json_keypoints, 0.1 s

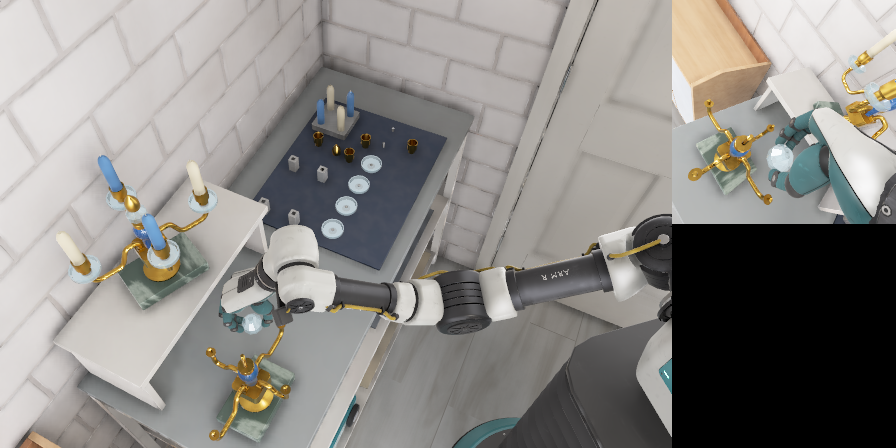R 656 -358 285, -5 6 -100, 97 -25 -7, 31, tips 15 23 124, 24 69 125, 6 68 125, -10 43 56, -22 41 51. Base. Camera 626 144 1272, -15 -56 -82, -96 27 -1
{"arm": {"points": [662.5, -365.8, 404.3, 631.8, -351.8, 286.3, 680.7, -364.3, 283.0], "thumb": [14.7, 22.9, 124.3], "index": [23.8, 68.8, 125.3], "middle": [6.2, 68.1, 125.2], "ring": [-10.5, 42.6, 55.7], "little": [-21.9, 41.4, 50.7]}, "base": [0.0, 0.0, 0.000]}

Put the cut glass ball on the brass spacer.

{"arm": {"points": [680.8, -328.3, 416.2, 661.5, -324.1, 296.5, 696.8, -329.0, 295.9], "thumb": [16.2, 34.2, 122.0], "index": [23.4, 62.7, 123.6], "middle": [6.0, 62.0, 123.4], "ring": [-10.7, 42.8, 55.4], "little": [-21.2, 40.9, 51.5]}, "base": [0.0, 0.1, 0.000]}
